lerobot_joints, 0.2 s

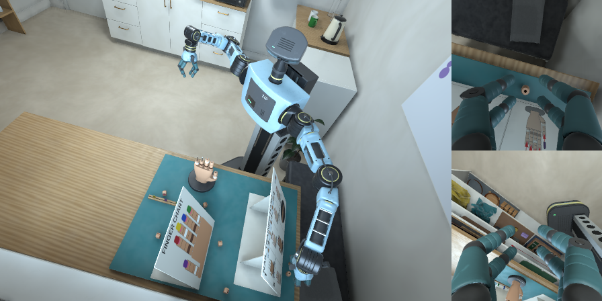R joints 111 120 -86 129 -79 102 19, 283 -441 228, 17 13 -98, -98 15 -15, 31, tips 19 -24 131, 19 24 131, -19 23 131, -19 -24 131. L joints 89 75 -103 46 -93 87 31, 371 694 87, -21 12 -97, 51 86 0, 33, tips 19 25 131, 19 -24 131, -19 -24 131, -19 24 131. Torso joints 700. Base. Camera 831 595 1051, -43 -44 -79, -83 54 15
{"right_j1.pos": 110.6, "right_j2.pos": 120.0, "right_j3.pos": -86.1, "right_j4.pos": 128.8, "right_j5.pos": -78.6, "right_j6.pos": 102.1, "right_j7.pos": 19.4, "right_grip.pos": 28, "right_thumb_x.pos": 18.6, "right_thumb_y.pos": -23.8, "right_thumb_z.pos": 130.7, "right_index_x.pos": 18.6, "right_index_y.pos": 23.6, "right_index_z.pos": 130.9, "right_middle_x.pos": -18.6, "right_middle_y.pos": 23.5, "right_middle_z.pos": 130.8, "right_ring_x.pos": -18.6, "right_ring_y.pos": -23.5, "right_ring_z.pos": 131.0, "left_j1.pos": 88.9, "left_j2.pos": 74.6, "left_j3.pos": -102.7, "left_j4.pos": 45.6, "left_j5.pos": -92.6, "left_j6.pos": 86.9, "left_j7.pos": 31.0, "left_grip.pos": 29, "left_thumb_x.pos": 18.6, "left_thumb_y.pos": 24.6, "left_thumb_z.pos": 131.3, "left_index_x.pos": 18.6, "left_index_y.pos": -24.3, "left_index_z.pos": 131.3, "left_middle_x.pos": -18.6, "left_middle_y.pos": -24.2, "left_middle_z.pos": 131.3, "left_ring_x.pos": -18.6, "left_ring_y.pos": 23.9, "left_ring_z.pos": 131.3, "t1.pos": 699.7, "forward.pos": 0.0, "left.pos": 0.0, "turn_left.pos": 0.0}

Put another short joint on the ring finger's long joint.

{"right_j1.pos": 110.5, "right_j2.pos": 119.9, "right_j3.pos": -86.1, "right_j4.pos": 128.8, "right_j5.pos": -78.6, "right_j6.pos": 102.1, "right_j7.pos": 19.4, "right_grip.pos": 28, "right_thumb_x.pos": 18.6, "right_thumb_y.pos": -24.5, "right_thumb_z.pos": 130.7, "right_index_x.pos": 18.6, "right_index_y.pos": 23.8, "right_index_z.pos": 130.9, "right_middle_x.pos": -18.6, "right_middle_y.pos": 23.8, "right_middle_z.pos": 130.9, "right_ring_x.pos": -18.6, "right_ring_y.pos": -23.6, "right_ring_z.pos": 130.9, "left_j1.pos": 86.1, "left_j2.pos": 74.1, "left_j3.pos": -103.1, "left_j4.pos": 45.1, "left_j5.pos": -90.9, "left_j6.pos": 84.3, "left_j7.pos": 31.4, "left_grip.pos": 29, "left_thumb_x.pos": 18.6, "left_thumb_y.pos": 24.7, "left_thumb_z.pos": 130.5, "left_index_x.pos": 18.6, "left_index_y.pos": -24.6, "left_index_z.pos": 131.0, "left_middle_x.pos": -18.6, "left_middle_y.pos": -24.6, "left_middle_z.pos": 131.0, "left_ring_x.pos": -18.6, "left_ring_y.pos": 24.4, "left_ring_z.pos": 131.0, "t1.pos": 699.6, "forward.pos": 0.0, "left.pos": 0.0, "turn_left.pos": 0.0}
